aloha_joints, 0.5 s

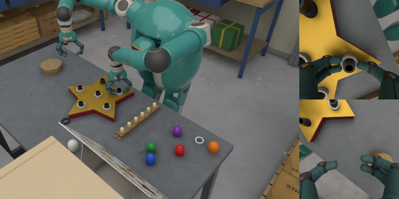R joints 57 92 -39 124 98 -91 91, 357 -341 144, 1 1 -100, 74 -68 0, 48, tips 0 -33 129, 12 32 131, -12 32 131. L joints 103 30 -93 113 -91 71 -113, 318 -22 35, 0 1 -100, -80 59 1, 31, tips 0 25 129, 12 -23 131, -12 -23 131. Torso joints 478. Base. Camera 1048 808 948, -57 -49 -66, -66 75 1
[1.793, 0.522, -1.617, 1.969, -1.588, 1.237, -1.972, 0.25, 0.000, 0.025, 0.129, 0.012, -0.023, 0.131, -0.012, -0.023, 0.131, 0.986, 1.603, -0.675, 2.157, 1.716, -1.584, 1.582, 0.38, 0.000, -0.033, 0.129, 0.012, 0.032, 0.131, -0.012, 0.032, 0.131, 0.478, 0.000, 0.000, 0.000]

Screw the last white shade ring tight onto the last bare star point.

[1.789, 0.521, -1.613, 1.968, -1.589, 1.242, -2.067, 0.13, 0.000, 0.007, 0.121, 0.012, -0.007, 0.123, -0.012, -0.007, 0.123, 0.987, 1.602, -0.675, 2.156, 1.716, -1.585, 1.583, 0.38, 0.000, -0.033, 0.129, 0.012, 0.032, 0.130, -0.012, 0.032, 0.130, 0.478, 0.000, 0.000, 0.000]
